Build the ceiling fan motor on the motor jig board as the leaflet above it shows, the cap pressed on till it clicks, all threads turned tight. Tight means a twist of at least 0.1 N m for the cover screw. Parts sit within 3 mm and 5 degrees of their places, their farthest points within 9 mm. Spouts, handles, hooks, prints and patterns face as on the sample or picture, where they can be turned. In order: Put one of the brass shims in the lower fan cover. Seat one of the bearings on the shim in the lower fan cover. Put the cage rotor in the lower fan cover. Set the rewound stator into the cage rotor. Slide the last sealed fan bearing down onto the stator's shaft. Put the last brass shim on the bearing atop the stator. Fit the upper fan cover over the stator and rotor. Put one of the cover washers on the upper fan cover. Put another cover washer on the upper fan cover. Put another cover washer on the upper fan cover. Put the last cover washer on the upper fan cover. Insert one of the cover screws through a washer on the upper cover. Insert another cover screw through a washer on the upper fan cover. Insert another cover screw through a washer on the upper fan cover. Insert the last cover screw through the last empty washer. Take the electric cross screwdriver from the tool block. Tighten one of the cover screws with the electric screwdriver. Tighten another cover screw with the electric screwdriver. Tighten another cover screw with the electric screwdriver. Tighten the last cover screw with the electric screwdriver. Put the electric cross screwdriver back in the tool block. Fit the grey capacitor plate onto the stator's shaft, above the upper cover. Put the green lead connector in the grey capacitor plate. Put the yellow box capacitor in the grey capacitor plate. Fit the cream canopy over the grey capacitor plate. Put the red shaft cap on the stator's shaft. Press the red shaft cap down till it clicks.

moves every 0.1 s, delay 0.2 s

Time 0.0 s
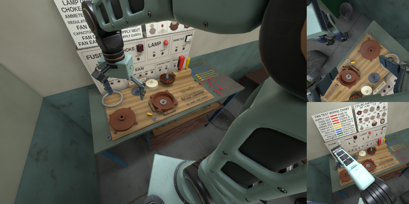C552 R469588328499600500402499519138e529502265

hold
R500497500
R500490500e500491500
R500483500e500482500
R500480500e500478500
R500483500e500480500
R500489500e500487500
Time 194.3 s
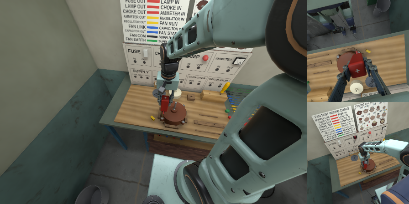C552 R517613341500600499401500512041e535501266

R537485494500502500500
R545491492500502500500
R548496493500502500500
R547500493500502500500
R543505493
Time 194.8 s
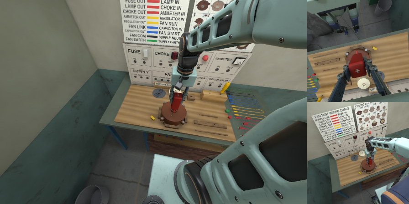C552 R537607338499600500401499515041e539500257

R537509494499501499500
R524510496499502499500
R511509498500501499500
R504505499
R502502499
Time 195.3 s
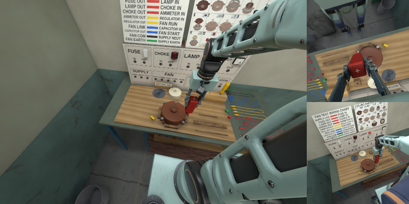C552 R553611335499600500402500518041e540500258

hold
hold
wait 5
R498502499
R497505498
R498506498
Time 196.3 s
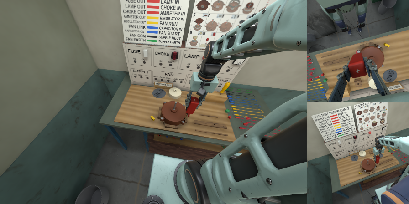C552 R554612335500600500402500518041e541500259

R499504499
R500503500
R500503500
R500503500
R500503499
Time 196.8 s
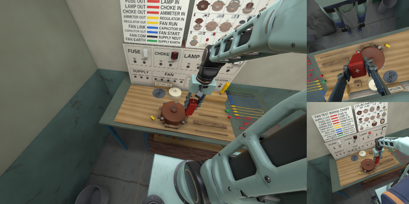C552 R553615335500600500402500518041e540500260

R500504499
R500504499
R500505500
hold
hold
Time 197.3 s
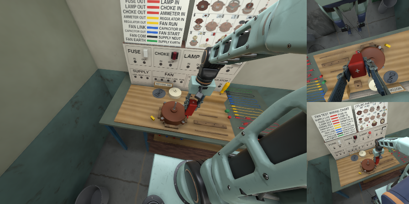C552 R553616335500600500402500518041e540500261

hold
hold
hold
hold
hold
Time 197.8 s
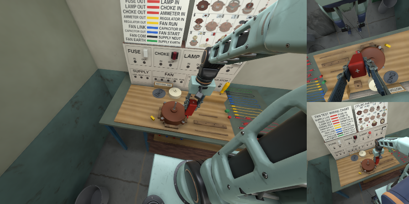C552 R553616335500600500402500518041e540500261

hold
hold
hold
R500504499
hold
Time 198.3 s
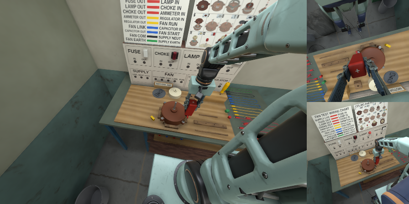C552 R553617335500600500402500518041e540500261

hold
R500504500
hold
hold
R499504499
